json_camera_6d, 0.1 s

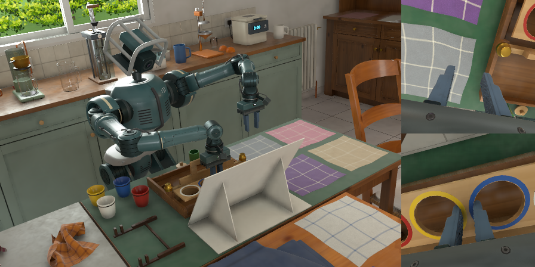R 64 176 1612, 9 91 41, -84 29 -47, 16. L 218 -29 1765, 9 91 41, -85 28 -45, 39. Base. Camera 901, -9 -91 -41
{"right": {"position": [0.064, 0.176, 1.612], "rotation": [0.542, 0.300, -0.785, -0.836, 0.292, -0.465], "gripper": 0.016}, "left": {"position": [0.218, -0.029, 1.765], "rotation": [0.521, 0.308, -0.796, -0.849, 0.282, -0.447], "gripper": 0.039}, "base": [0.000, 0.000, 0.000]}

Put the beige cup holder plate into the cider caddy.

{"right": {"position": [0.064, 0.176, 1.613], "rotation": [0.542, 0.299, -0.785, -0.835, 0.292, -0.466], "gripper": 0.000}, "left": {"position": [0.217, -0.029, 1.765], "rotation": [0.521, 0.308, -0.796, -0.849, 0.282, -0.447], "gripper": 0.039}, "base": [0.000, 0.000, 0.000]}
